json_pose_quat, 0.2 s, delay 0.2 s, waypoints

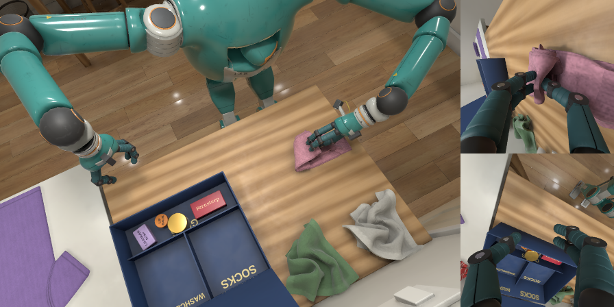R 370 -461 189, -1 1 -100, -58 82 1, 52, tips 0 -35 145, 12 34 147, -12 34 147. L 451 73 51, -6 -76 -65, 6 64 -76, 5, tips 0 13 146, 12 -9 149, -12 -9 148. Base. Camera 719 -216 852, -39 5 -92, 34 94 -9
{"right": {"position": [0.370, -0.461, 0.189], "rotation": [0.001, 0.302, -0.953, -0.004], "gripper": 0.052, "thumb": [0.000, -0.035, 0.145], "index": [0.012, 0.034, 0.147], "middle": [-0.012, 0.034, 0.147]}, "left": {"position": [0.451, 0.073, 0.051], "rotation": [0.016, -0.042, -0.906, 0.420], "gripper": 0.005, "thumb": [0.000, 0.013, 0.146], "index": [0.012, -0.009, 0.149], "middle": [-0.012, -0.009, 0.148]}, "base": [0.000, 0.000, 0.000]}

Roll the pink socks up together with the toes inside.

{"right": {"position": [0.371, -0.460, 0.190], "gripper": 0.053, "middle": [-0.012, 0.034, 0.146]}, "left": {"position": [0.452, 0.084, 0.047], "rotation": [0.011, -0.032, -0.907, 0.420], "gripper": 0.000, "thumb": [0.000, 0.003, 0.143], "index": [0.012, 0.002, 0.145], "middle": [-0.012, 0.000, 0.144]}}
